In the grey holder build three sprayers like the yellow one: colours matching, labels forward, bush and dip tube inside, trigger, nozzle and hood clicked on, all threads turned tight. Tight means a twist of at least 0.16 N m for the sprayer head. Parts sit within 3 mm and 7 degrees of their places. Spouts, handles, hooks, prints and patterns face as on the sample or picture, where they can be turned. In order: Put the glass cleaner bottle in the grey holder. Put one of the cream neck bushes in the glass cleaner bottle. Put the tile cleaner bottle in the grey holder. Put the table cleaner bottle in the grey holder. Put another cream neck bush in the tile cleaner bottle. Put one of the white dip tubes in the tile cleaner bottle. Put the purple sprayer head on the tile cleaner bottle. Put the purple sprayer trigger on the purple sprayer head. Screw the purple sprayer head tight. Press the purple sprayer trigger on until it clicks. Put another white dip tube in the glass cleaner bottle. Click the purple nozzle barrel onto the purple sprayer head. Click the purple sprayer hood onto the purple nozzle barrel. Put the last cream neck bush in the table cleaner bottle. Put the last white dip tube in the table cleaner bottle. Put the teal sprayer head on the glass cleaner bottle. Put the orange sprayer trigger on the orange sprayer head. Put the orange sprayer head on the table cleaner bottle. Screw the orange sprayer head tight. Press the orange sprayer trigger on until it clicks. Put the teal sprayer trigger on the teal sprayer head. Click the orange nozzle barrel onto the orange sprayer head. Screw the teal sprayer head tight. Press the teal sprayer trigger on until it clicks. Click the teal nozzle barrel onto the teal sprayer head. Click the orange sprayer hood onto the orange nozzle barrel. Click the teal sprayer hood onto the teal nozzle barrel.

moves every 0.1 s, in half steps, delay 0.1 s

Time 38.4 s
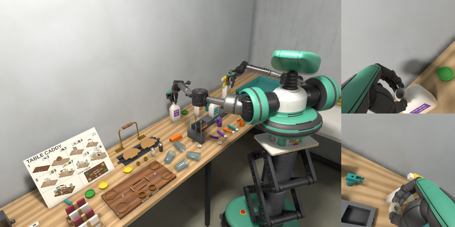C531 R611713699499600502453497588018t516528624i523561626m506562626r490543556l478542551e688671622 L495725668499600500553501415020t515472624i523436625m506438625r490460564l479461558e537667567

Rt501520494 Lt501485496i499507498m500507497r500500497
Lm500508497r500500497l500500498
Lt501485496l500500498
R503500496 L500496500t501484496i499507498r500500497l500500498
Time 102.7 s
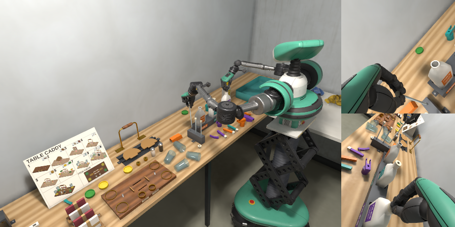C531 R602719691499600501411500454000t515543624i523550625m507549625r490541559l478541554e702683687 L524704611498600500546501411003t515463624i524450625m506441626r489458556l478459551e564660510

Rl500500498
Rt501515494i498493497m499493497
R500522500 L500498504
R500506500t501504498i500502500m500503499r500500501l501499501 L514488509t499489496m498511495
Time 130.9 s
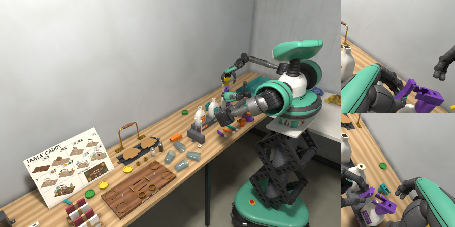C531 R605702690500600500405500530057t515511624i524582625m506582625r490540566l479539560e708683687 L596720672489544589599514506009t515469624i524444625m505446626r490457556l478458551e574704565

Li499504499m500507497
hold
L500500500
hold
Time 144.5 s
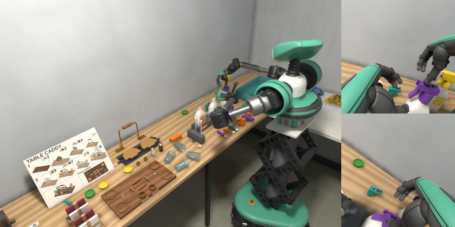C531 R593704684500600502429499571045t515517625i524577625m507577625r490541566l478539560e690685683 L587710658538558572582516445046t515483624i524423626m507423625r490460566l478461560e559678531

R525488432501470497500 L461458453482540512500e499412439
R520490439501472497500 L465460460485534510500e504424452
R516492446501474497500 L470468466490528510500e506434469
R516494449501476497500 L472474469490526510500
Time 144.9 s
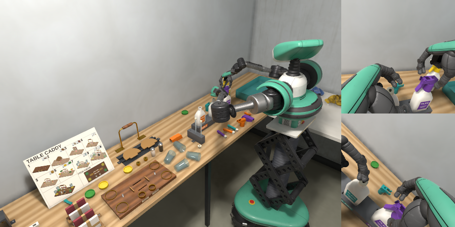C531 R598702673501600503418499557046t515517625i524577625m507577625r490541566l478539560e693686684 L581703649548567556566514426046t515484624i524423626m507423625r490460566l478461560e560662520

R516492449502478499500 L472474469490526510500
R514496442502474499500 L471474468489528513500
R511504431502466499500 L469476460488534516500e509508479
R508512421502460499500 L466478453487540518500
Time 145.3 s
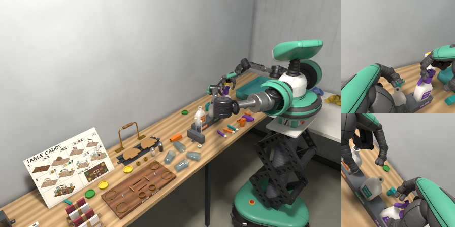C531 R601701661501600505409499540046t515517625i524577625m507577625r490541566l478539560e694687684 L575698642551576541550513414046t515484624i524423626m507423625r490460566l478461560e562657516

R499530414502454499500 L461482444488546520500
R483550409504450498500 L455484438489554526500
R470574414504450498500 L451498431491560530500
R459588427502454499500e473530476 L448510428492560532500
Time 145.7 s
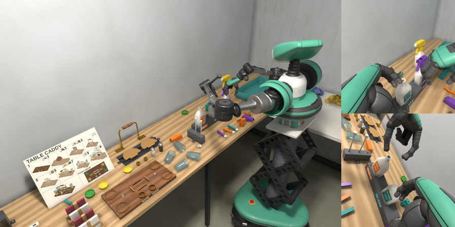C531 R599709643500600508400499507046t515517625i524577625m507577625r490541566l478539560e690692680 L566695629547587517516511402046t515484624i524422626m507423625r490460566l478461560e562659514

R451594438503458501500e472530474 L447524426495560532500
R448596442503460501500e468530470 L449534425497560533500
R449600443503460501500 L450544424502560533500
R447600444502460504500 L449550423506560533500
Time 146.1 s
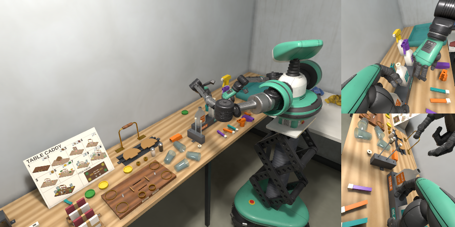C531 R589729629498600510403501476046t515517625i524577625m506577625r490541566l478539560e683698674 L554701612528596499472507404046t515484624i524422626m507423625r490460566l478461560e562660513

R448596446502460504500 L450550424508558532500
R452588449502464504500 L453546430511554528500
R459574458502470504500 L462538441511544524500
R472556469501478502500 L472528456509532516500
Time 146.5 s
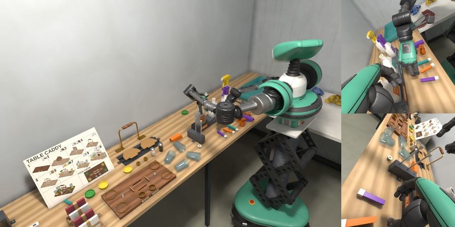C531 R578749618494599511413500450046t515517625i524577625m506577625r490541566l478539560e674703666 L543711597506600499436503423046t515484624i524422626m507423625r490460566l478461560e564662510

R484532483501488502500 L484516475506520511500
R493514495 L493506490
L499502498
hold
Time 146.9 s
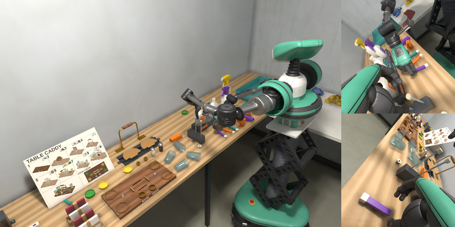C531 R575755615493599511417500444046t515517625i524577625m506577625r490541566l478539560e672704663 L540714592499600502427501432046t515484624i524422626m507423625r490460566l478461560e565663508

R501498502
hold
hold
R500498500 L500498500500502500500
hold
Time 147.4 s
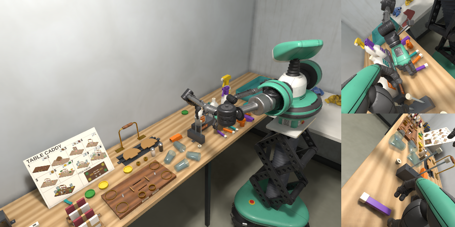C531 R575755615493599511417500444046t515517625i524577625m506577625r490541566l478539560e672704663 L540714592499600502427501432046t515484624i524422626m507423625r490460566l478461560e565663509

R500498500500498500500 L500498500500500500500
hold
hold
L503514501t500496500i500504500m500503500
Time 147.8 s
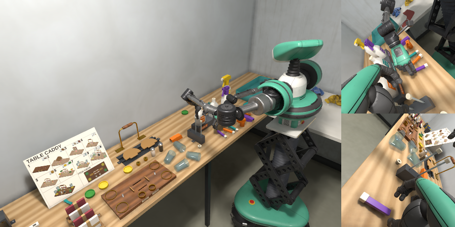C531 R575754615493599511418500443046t515517625i524577625m506577625r490541566l478539560e672704663 L540714592499600502427501432046t515484624i524422626m507423625r490460566l478461560e565663509

L504530503t500494500i500507500m500505500
L504538503t500494500m500505500
L502538504t500495500i500507500m500505500
L501534502t500496500i500507500m500505500
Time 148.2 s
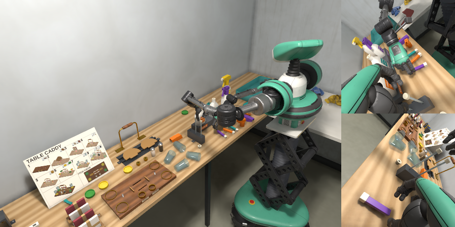C531 R575754615493599511418500443046t515517625i524577625m506577625r490541566l478539560e672704663 L540720593499600502427501432035t515478624i524429626m507428625r490460566l478461560e564664509

L500526500t500496500i500507500m500505500
L500514500t500496500i500507500m500505500
Lt500496500i500507500m500505500
Lt499496500i499507499m500505500
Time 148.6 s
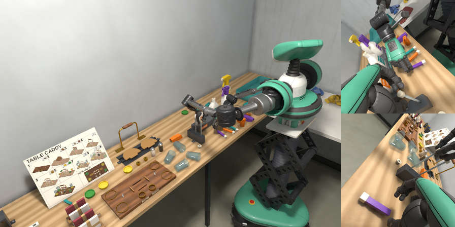C531 R575754615493599511418500443046t515517625i524577625m506577625r490541566l478539560e672704663 L540725593499600502427501432023t516474624i524437626m507434625r490460566l478461560e564665510

Lt499495500i499507499m500505500
Lt500495500i500507500m500506500
Lt500495500i500505500m500506500
Lt501500500i500500499m500506500
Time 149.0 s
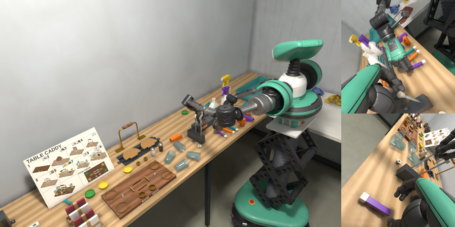C531 R575754615493599511418500443046t515517625i524577625m506577625r490541566l478539560e672704663 L540725593499600502427501432011t515469625i524445626m507440626r490460566l478461560e564665510

Lt500501500i499499499m500506500
Lm500506500
Lt500493499i500503500m500501499
L502500499t501487497i499506499m499502498r500500498l501499498
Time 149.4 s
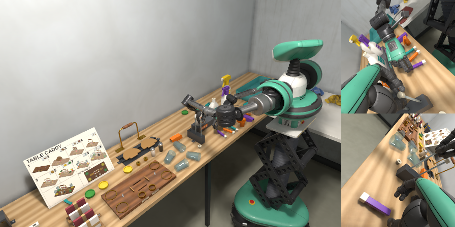C531 R575754615493599511418500443046t515517625i524577625m506577625r490541566l478539560e672704663 L540725593499600502427501432010t515471625i523444625m507446626r490460566l478461560e564665510

Lt501486496r500500497
Lm499505497l501499497
Li499507497r500500497
Lr500500497l500500498
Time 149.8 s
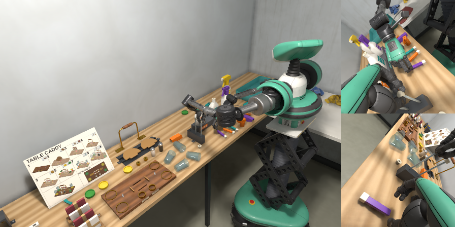C531 R575754615493599511418500443046t515517625i524577625m506577625r490541566l478539560e672704663 L540725593499600502427501432007t515467624i524445626m506445625r490460563l479460557e564665509

R500502500t500504500i500498500m500497500 Ll500500498
R500514500t500510500i500492500m500492500 Lt501489497r500500497l500500498
R500528500502500499500t500513500i500488500m500488500
R501538502t500512500i500488500m500488500 Lr500499497l500499498
